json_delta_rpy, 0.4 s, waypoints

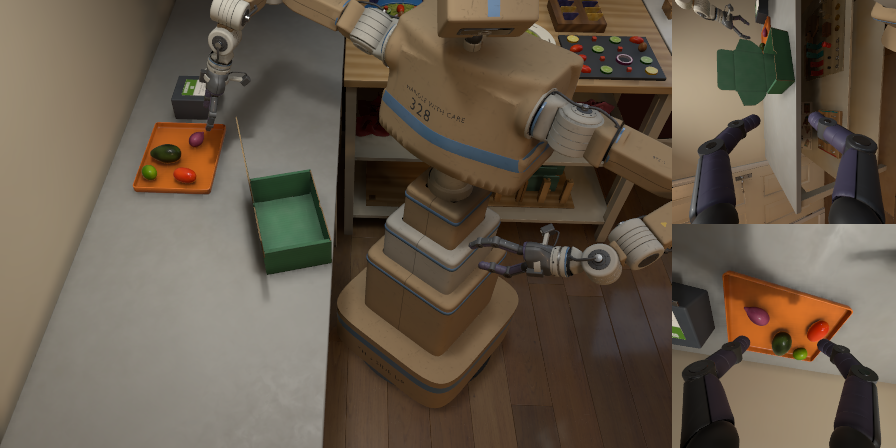R 382 -548 151, 26 -19 -95, 60 80 0, 80, tips 0 -48 146, 0 48 147. L 325 271 190, 29 -88 -37, -28 29 -91, 57, tips 0 37 146, 0 -36 147. Base. Camera 1120 588 1219, -48 -44 -76, -67 74 0

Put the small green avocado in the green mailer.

{"right": {"position": {"x": 49.0, "y": -35.0, "z": -13.9}, "rotation": {"roll": 1.0, "pitch": 1.1, "yaw": -6.7}, "grip": 0.56, "thumb": {"thumb_x": 0.0, "thumb_y": 4.0, "thumb_z": 0.0}, "index": {"index_x": 0.0, "index_y": -5.0, "index_z": 0.0}}, "left": {"position": {"x": 0.8, "y": -0.5, "z": -0.2}, "rotation": {"roll": -0.1, "pitch": 0.0, "yaw": 0.0}, "grip": 0.46, "thumb": {"thumb_x": 0.0, "thumb_y": -0.2, "thumb_z": 0.0}, "index": {"index_x": 0.0, "index_y": -0.4, "index_z": 0.0}}, "base": {"forward": -0.2, "left": -0.3, "turn_left": 0.0}}
